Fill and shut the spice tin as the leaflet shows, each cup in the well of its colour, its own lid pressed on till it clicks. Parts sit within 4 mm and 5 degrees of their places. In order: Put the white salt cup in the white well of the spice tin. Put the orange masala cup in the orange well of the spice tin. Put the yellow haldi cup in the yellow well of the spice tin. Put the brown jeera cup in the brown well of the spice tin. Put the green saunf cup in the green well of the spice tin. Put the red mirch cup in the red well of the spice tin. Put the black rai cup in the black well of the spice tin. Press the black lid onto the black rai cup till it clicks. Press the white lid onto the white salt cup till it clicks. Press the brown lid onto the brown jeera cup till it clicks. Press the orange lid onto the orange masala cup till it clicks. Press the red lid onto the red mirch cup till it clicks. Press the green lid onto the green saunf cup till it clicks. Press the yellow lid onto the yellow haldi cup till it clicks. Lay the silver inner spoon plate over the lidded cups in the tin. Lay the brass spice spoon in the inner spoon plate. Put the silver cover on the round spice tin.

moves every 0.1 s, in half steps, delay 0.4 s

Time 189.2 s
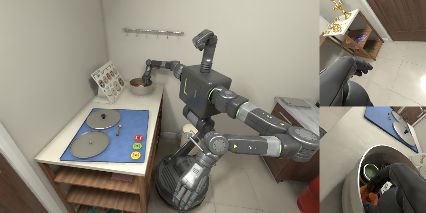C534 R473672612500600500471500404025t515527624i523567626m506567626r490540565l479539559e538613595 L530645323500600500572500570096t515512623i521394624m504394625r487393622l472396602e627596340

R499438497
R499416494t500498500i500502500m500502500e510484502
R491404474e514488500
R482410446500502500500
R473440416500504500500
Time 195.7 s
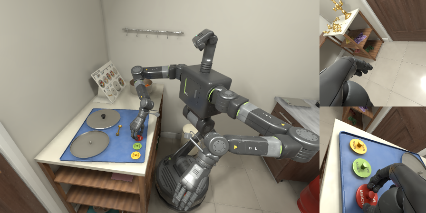C534 R471680428500600500442500419028t515525624i523568625m506568625r490540565l478539560e461608520 L530645323500600500572500570096t515512623i521394624m504394625r487393622l472396602e627596340

Ri500493500m500495500
Ri500493500m500495500
Ri500493500m500495500
Ri500493499m500494500
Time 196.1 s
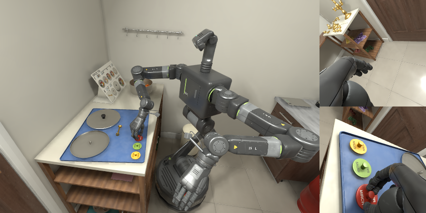C534 R471680428500600500442500419021t515527624i524563626m506562626r490540565l478539560e461608520 L530645323500600500572500570096t515512623i521394624m504394625r487393622l472396602e627596340

Rt500502500i500496499m500497500
Rt501509498i499496498m500498498r500501500l501500499
Rt502515496i498494497m500497497r500501498l501500497
Rt502518495i497492496m500495496r500500497
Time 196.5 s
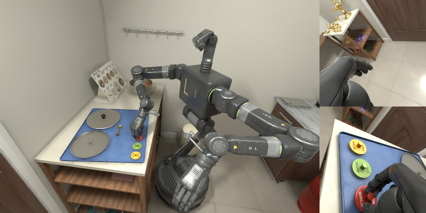C534 R471680428500600500442500419015t515526624i524555626m506556626r490540565l478539560e461608520 L530645323500600500572500570096t515512623i521394624m504394625r487393622l472396602e627596340

Rr500500497l501500497
Ri498491497m499495498r500500497l501500497
Ri498490497r500500497
Ri498491497r500500497l500500498
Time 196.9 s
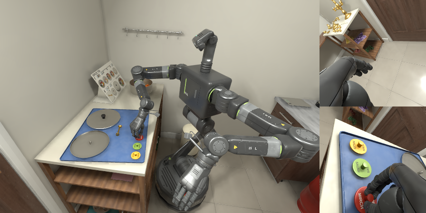C534 R471680428500600500442500419008t515529624i524552625m506552624r490540565l479539559e461608520 L530645323500600500572500570096t515512623i521394624m504394625r487393622l472396602e627596340

Rr499500497l500500498
hold
R501498503r500501498l500501498
R501488503
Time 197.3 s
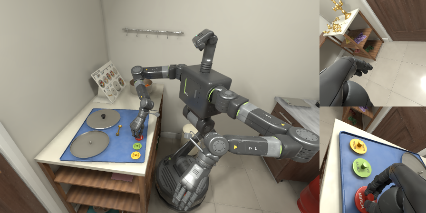C534 R471680429500600500442500419005t514531624i524551625m506550623r491540561l480539555e461608521 L530645323500600500572500570096t515512623i521394624m504394625r487393622l472396602e627596340

R499470502
R497438501500502500500i498491496r499501499l500501499
R498412506e496442512
R493394517500508500500e498428523
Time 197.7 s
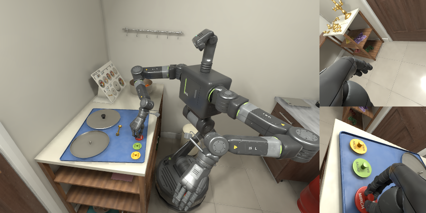C534 R472680429500600500442500419004t514531624i523551625m505550623r490540558l479540552e461608521 L530645323500600500572500570096t515512623i521394624m504394625r487393622l472396602e627596340

R484392533500514500500r500501499l500501499e505430535
R474402555500522500500e511442554
R465416575500530500500e516454572
R458444592500536500500e524476582
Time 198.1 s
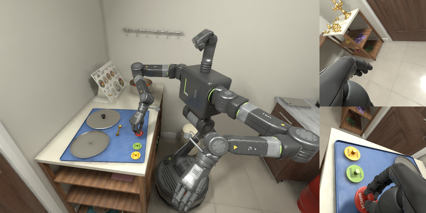C534 R471668429500600500441500420004t514531624i524551625m505550623r490541557l478541551e461601522 L530646323500600500572500570096t515512623i521394624m504394625r487393622l472396602e627596340

R454464597500540500500e526486581
R452484601501542498500e529498581
R452494598501540498500e532500573
R449500601500542500500e536504574
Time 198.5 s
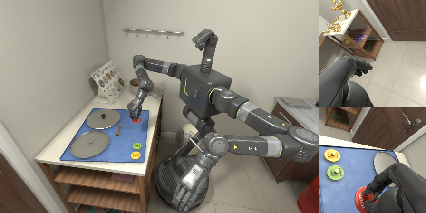C534 R466649441500600500428500431004t514532624i524551625m505550623r490542556l478542551e463589532 L530646323500600500572500570096t515512623i521394624m504394625r487393622l472396602e627596340

R452500601500540500500
R454500602500542500500
R455498600502542501500
R458500600503542499500i497490496r500501500
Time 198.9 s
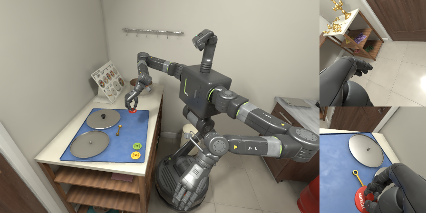C534 R456646460500600499412500453004t514532624i524551625m505550623r490542556l478542551e469588549 L530645323500600500572500570096t515512623i521394624m504394625r487393622l472396602e627596340

R462500600501540498500
R468500602500540500500t503516496i497489496m500495498
R473500603502540501500e549508549
R477500603502542501500e549506546
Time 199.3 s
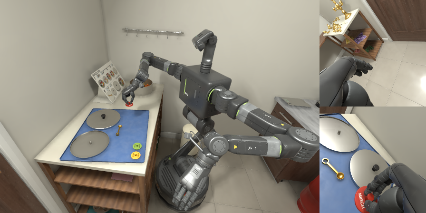C534 R447646480500600499402499480004t514532624i524551625m505550623r490542556l478542551e477590563 L530645323500600500572500570096t515512623i521394624m504394625r487393622l472396602e627596340

R480498603500542500500
R483500602500542500500i495488495
R484500603501542498500
R484500603503540499500
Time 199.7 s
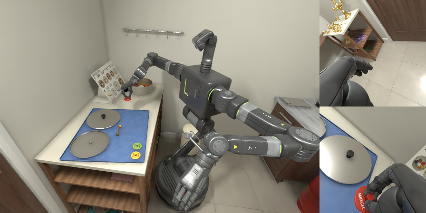C534 R442646498500600500400500505003t514532624i525551626m506550624r490543556l478542551e486593574 L530645323500600500572500570096t515512623i521394624m504394625r487393622l472396602e627596340

R483498602502540501500
R483498602500540500500
R485500602500542500500
R490500605501542498500
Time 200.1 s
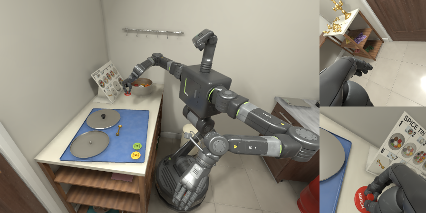C534 R438646521500600499407500537004t514532624i523552626m506550624r490543556l478542551e496595582 L530645323500600500572500570096t515512623i521394624m504394625r487393622l472396602e627596340

R493500605503542499500
R498498605502542501500
R502498606502542501500e537514513
R508500608500542500500e538514512
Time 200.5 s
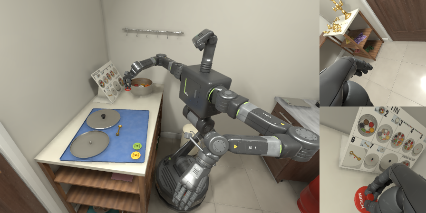C534 R435646541500600499421500561004t514532624i523552626m506549624r490543556l478542551e505598587 L530645323500600500572500570096t515512623i521394624m504394625r487393622l472396602e627596340

R512500606500540500500e535518509
R514498607500540500500e534512511
R514500607501540498500
R515500608501542498500
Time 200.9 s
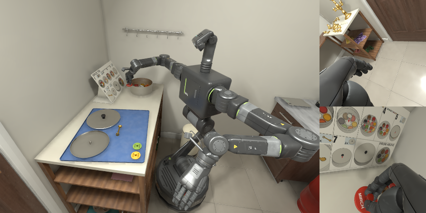C534 R435646563500600500441500581004t514532624i523552626m506549624r490543556l478542551e512599590 L530645323500600500572500570096t515512623i521394624m504394625r487393622l472396602e627596340

R514498607502542501500
R514500607502542501500
R513504604503540499500
R514514600501538498500
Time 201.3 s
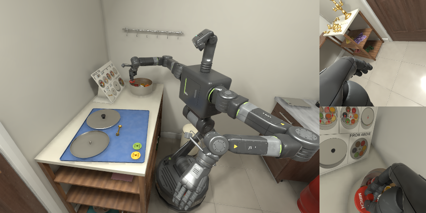C534 R438646584500600499466501594004t514532624i523552626m506549624r490543556l478542551e519602592 L530645323500600500572500570096t515512623i521394624m504394625r487393622l472396602e627596340

R511524586500534500500
R506530558502524501500
R502528528503512499500
R500516507
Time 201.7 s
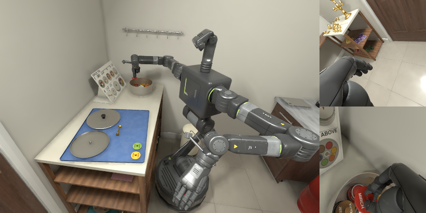C534 R442647606500600500494500600004t514532624i523552626m506549624r490543556l478542551e521602593 L530645323500600500572500570096t515512623i521394624m504394625r487393622l472396602e627596340

hold
R498498496t502515495m500496498
hold
hold
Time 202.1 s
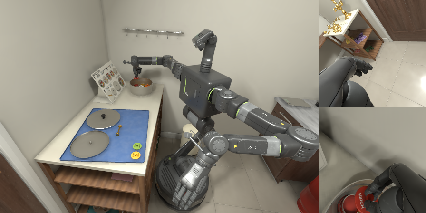C534 R443653617500600500508500600004t514532624i523552626m506549624r490543556l478542551e520601593 L530645323500600500572500570096t515512623i521394624m504394625r487393622l472396602e627596340

hold
hold
R497498493
hold
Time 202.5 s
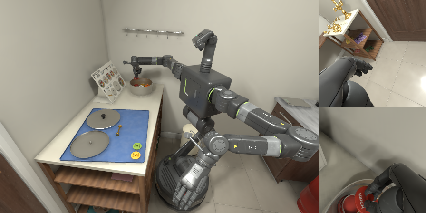C534 R443653616500600500508500600004t514532624i523552626m506549624r490543556l478542551e520601593 L530645323500600500572500570096t515512623i521394624m504394625r487393622l472396602e627596340

hold
hold
R498508499
R500520500499500502500
R500542500e501510498
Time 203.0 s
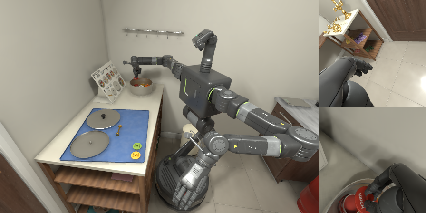C534 R443653616500600500508500600004t514532624i523552626m506549624r490543556l478542551e520601593 L530645323500600500572500570096t515512623i521394624m504394625r487393622l472396602e627596340

R501560498
R498572499
R498570499
R499558497
R499542497
